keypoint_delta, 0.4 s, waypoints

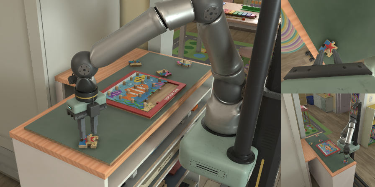R -144 592 866, 0 100 0, 75 0 66, 30. Base. Camera 643, 1 46 89, 100 -3 0

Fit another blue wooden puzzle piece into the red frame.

R500516500 B500500500
